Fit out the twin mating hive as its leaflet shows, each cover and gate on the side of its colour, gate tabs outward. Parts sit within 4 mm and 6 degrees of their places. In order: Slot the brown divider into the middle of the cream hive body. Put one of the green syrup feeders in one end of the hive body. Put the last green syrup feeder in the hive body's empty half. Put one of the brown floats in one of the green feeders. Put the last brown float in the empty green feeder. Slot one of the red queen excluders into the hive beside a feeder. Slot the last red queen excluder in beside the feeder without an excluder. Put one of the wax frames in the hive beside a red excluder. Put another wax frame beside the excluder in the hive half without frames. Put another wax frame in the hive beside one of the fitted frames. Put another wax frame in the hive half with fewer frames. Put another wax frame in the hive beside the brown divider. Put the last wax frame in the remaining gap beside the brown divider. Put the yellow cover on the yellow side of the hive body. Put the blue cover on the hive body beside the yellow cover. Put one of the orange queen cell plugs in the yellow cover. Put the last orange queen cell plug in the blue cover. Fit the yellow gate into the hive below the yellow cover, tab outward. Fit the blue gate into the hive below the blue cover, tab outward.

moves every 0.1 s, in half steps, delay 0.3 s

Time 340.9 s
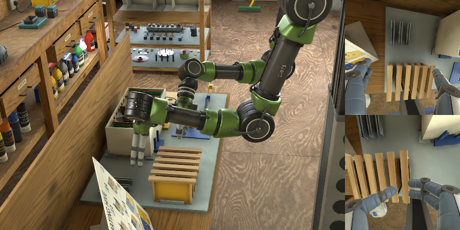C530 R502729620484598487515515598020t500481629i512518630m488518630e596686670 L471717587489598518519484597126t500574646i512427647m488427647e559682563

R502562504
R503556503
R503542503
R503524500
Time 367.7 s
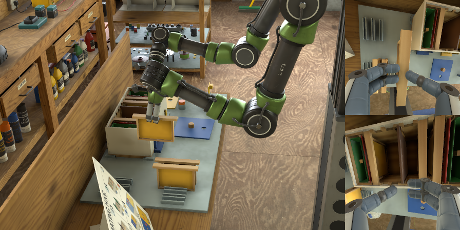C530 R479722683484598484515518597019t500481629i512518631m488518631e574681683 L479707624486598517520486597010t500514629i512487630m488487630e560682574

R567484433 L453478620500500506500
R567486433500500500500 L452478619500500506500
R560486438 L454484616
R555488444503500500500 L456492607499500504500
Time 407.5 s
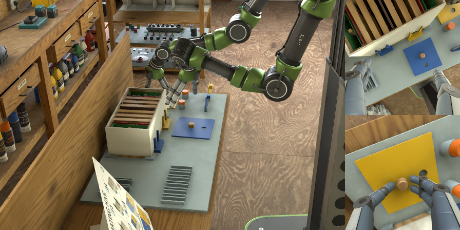C530 R479759760511599494590487458030t500476646i512523647m488523647e569674737 L507717671476596513567507574126t500575645i512427647m488426647e588682624

Rt500509500i500491500m500494500 L505508510498500499500t500491500i500508500m500509500
R500500500t500511500i500489500 L509520521497500495500t500488500i500512500m500512500
R500500500502500501500t500506500i500494500m500494500 L514536536493500489500t500488500i500511500m500511500
Rt500499500m500494500 L518546547492500485500t500489500i500511500m500510500
Rt500504498i500495498m500496499 L522556558490500484500t500489500i500511500m500511500
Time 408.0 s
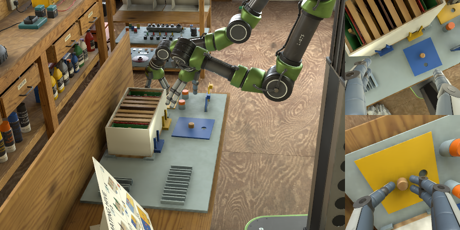C530 R479759760511599494590488458023t500480646i512519647m488520647e569674737 L507717672477596512567507574122t500571646i512431647m488431647e588682625

Rt500513495i500489496m500492497 L524562565490500481500t500489500i500511500m500511500
Rt500519492i500485494m500488495 L524566568490500481500t500489500i500511500m500510500
R503494500t500515494i500488496m500491496 L525568566490500481500t500489500i500511500m500511500
R503476500t500513495m500490496 L522568555493500484500t500489500i500511500m500511500
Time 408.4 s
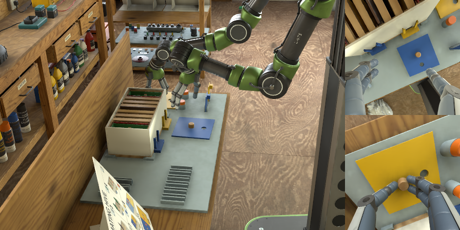C530 R479760760510599495590488458016t500483645i512516647m488517647e569674737 L510726681486599507567505574093t500556646i512446647m488445647e584680630

R504452498 L518564541495500488500t500489500i500511500m500511500
R503420497 L512554523t500488500i500512500m500511500
R503396497 L508540509500500497500t500488500i500512500m500512500
R501378496500502500500t500515494i500487495m500489496 L504522501t500488500i500512500m500512500
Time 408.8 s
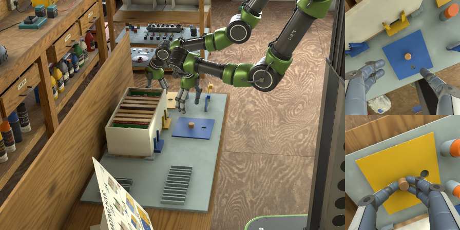C530 R479758760510599495590488458014t500485645i512516647m488516647e570674736 L514739692497600501568501574067t500543646i512459647m488458647e578677636

R501372493498504499500t500516493i500485494m500487495 Lt500498499i500502499m500502499
R500372484500512497500t500518492i500484493m500486494 Lt500492498i500506499m500506499
R495378472500522497500 Lt500496500i500504500
R487406450498542499500 Lm500505500
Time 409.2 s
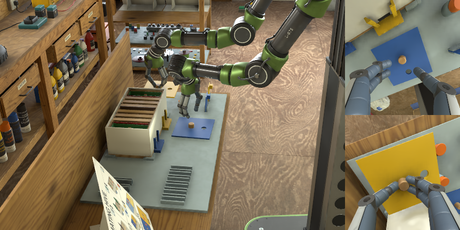C530 R479740760510599495590489458014t500485645i512515647m488516647e574676735 L515746694500600500568500574040t500529646i512472647m488471647e577676638

R483440430498560499500i500484494 Lt500499500i500501500m500501500
R479474417497570497500 Lt500490497i500508498m500508498
R477490412498574499500 Lt500499500i500501500m500502500
R477500412498576499500 Lt500496499i500503499m500503499
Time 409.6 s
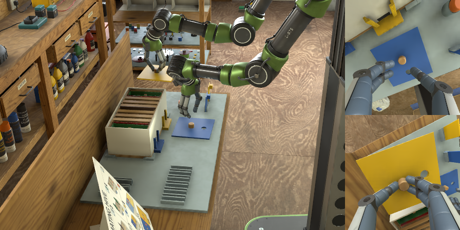C530 R477721754509599492581488443013t500485645i512515647m488516646e571675733 L515746694499600500568500574032t500525646i512476647m488475646e577676638

R477500412497576500500 Lt500505502i500497501m500498501
R479500414497576500500
R479500414497576500500 Li500498501
R479502414497576500500
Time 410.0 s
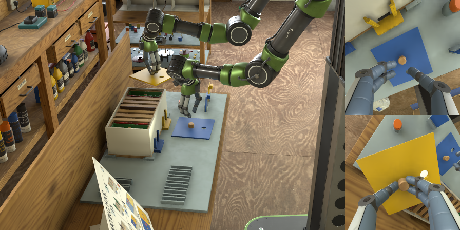C530 R473719739505599488548487413013t500485645i512515647m488516646e564672727 L515746694499600500568500574024t500520644i512479646m488479646e577676638

R479502414497574500500
R479502417499572502500
R481500421499568502500
R485500435499558502500
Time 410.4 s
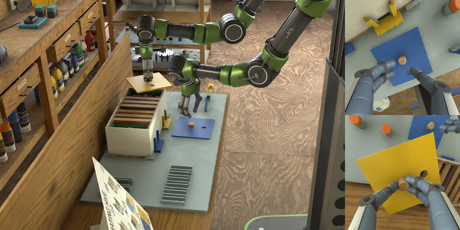C530 R469720724498599485503485401013t500485645i512515647m488516646e556666720 L515746694499600500568500574030t500524646i512477647m488477646e577676638

R489498451499542502500
R496498473499524502500
hold
hold
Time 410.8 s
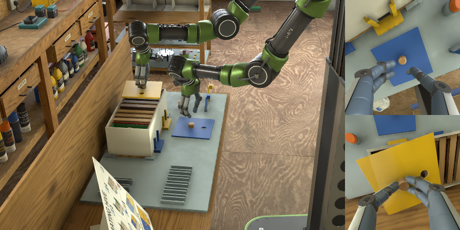C530 R465721711491599486465484408013t500485645i512515647m488516646e549659715 L515746694499600500568500574030t500524646i512477647m488477646e577676638

R503496500498500499500
hold
hold
hold
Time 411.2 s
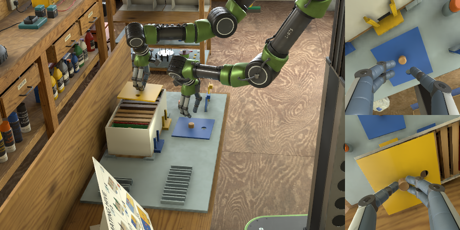C530 R465721708490599487459484410013t500485645i512515647m488516646e549658714 L515746694499600500568500574030t500524646i512477647m488477646e577676638

hold
R503498500
L502498501
hold
hold
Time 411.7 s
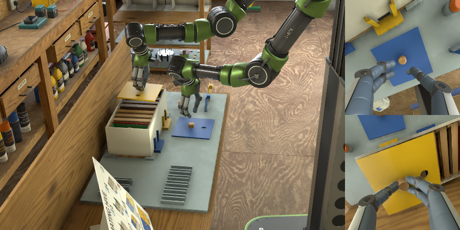C530 R464721708491599486459484411013t500485645i512515647m488516646e548658715 L515746694499600500568500574030t500524646i512477647m488477646e577676638

hold
R503510500500498500500 L503516500
R503520500500496500500 L503534500
R504526501 L504554498498500499500
R503524500 L501560498
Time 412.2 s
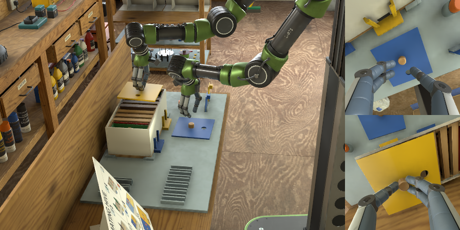C530 R464721709491599486459484410013t500485645i512515647m488516646e548658715 L514746695499600500568500574030t500524646i512477647m488477646e577675638

R503518500 L501554498
R504512501 L503542500
R509506502501500498500 L503522500
R512504505
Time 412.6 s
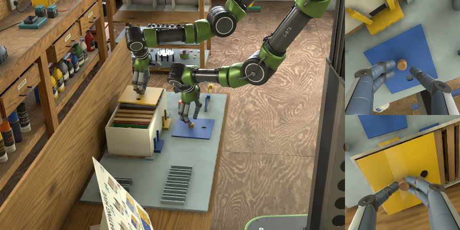C530 R465726709491599486460484410013t500485645i512515647m488516646e548657715 L515757694500600499568500574030t500524646i512477647m488477646e573673640

R510502503503500497500
R504504501504500495500
R501504498504500495500
R500504497504500495500
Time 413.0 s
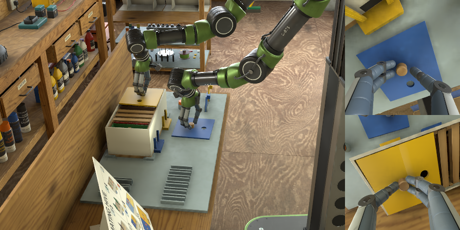C530 R466727709492599487460485410013t500485645i512515647m488516646e548658715 L515760695500600499568500574030t500524646i512477647m488477646e572673640

R503502497503500497500m500485494
hold
hold
hold
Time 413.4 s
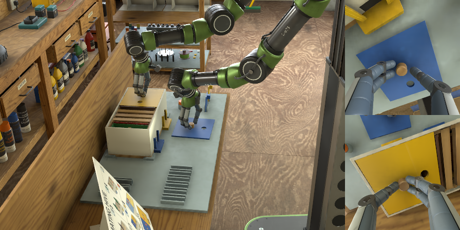C530 R465729709495599489459488409013t500485645i512515647m488516646e545655714 L515760695500600499568500574030t500524646i512477647m488477646e572673640

R503498500
Rt500514495i500487496m500489496 Lt500495500i500505500m500504500
Rt500505499i500496499m500496499 Lt500494500i500511500m500511500
Rt500499500i500501500m500501500 L501498498t500494500i500505500
Rt500498500i500502500m500502500 Lt500494500i500506500m500505500
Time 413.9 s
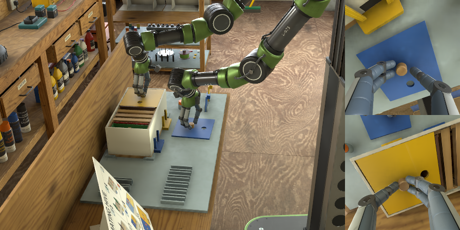C530 R465729709495599489459488409013t500485645i512515647m488516646e545654714 L515760695500600499568500574028t500523646i512478647m488478646e573673640

R503498500t500497500i500503500m500503500 Lt500498499i500502499m500500499
R503492500499500510500t500496500i500504500m500504500 L501498498t500490496i500508497m500506497
R504486498497500519500t500489500i500511499m500510500 Lt500484492i500512495m500512495
R507478498497500529500i500509499m500507500 Lt500485494
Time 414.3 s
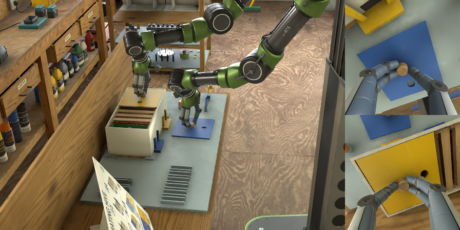C530 R465728709495599489459488409018t500483645i512518647m488519647e545654714 L515760695500600499568500574017t500518646i512484647m488484647e572673640

R508468499497500534500i500506499 Lt500486494
R512448502496504533500i500502500 Li500512496m500512496
R512434505495510530500
R518448516490530528500
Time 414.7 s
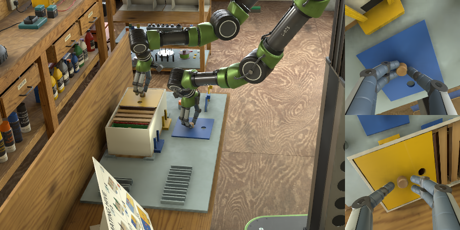C530 R465725709481597487462481410037t500473645i512527646m488526647e555664715 L514760694500600499568500574014t500516645i512485646m488485646e572673640

R528478526484548528500
R534502534477562527500
R537508537474568525500 L503494500
R537508537471568522500 L504476498
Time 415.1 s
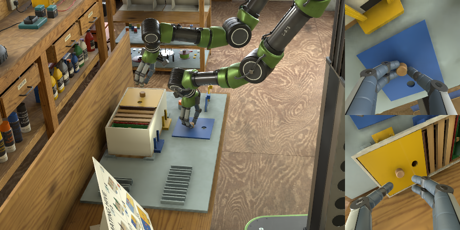C530 R467717712461591487453468418038t500472645i512527647m488527647e566672718 L515760694500600499568500574014t500516645i512486646m488485646e572673640

R537508537470568519500 L504452498
R537508537467568514500 L501420498
R537508537465568510500 L501394498t500485494i500513495m500513495
R537508537462566507500 L500376497500498500500t500483493i500514494m500515494
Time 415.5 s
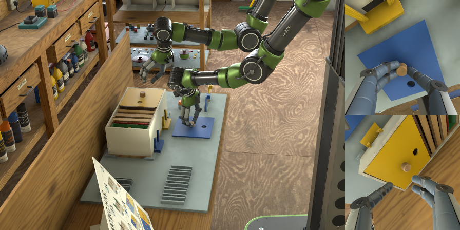C530 R473718718444582492431448450038t500472645i512527647m488527647e577679722 L515756694500600499568500574014t500516645i512485646m488485646e574674639

R536508538462566505500 L498370496500496500500t500481491i500516493m500516493
R537508539462566502500 L487372491501488498500i500517493m500517493
R536508538462566499500 L471382481501476498500
R536508538463566495500 L445412469501456498500
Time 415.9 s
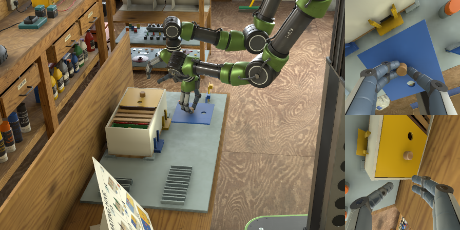C530 R479720725438578499422438494038t500472645i512527647m488527647e585682726 L514736694499600500567500574013t500516644i512486646m488485646e577676637

R534508537461566490500 L424446457501438498500
R533506536463566487500 L409476449503428497500
R533506536463566485500 L403492447501424498500
R534506537465566483500 L403500447501424498500
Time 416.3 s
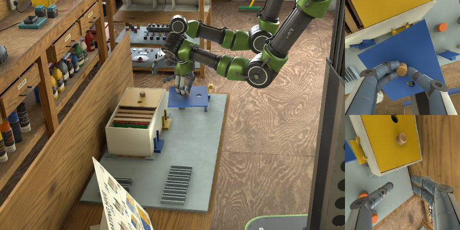C530 R485721733441580505427444540038t500472645i512527647m488527647e590683728 L506720690500600501548499588013t500516644i512486646m488485646e574675635

R533506538466566482500 L406502447503424500500
R533506538469568481500 L406502447503422503500
R531506537470568477500 L406502447503422503500
R531506534471568475500 L405502448503422503500
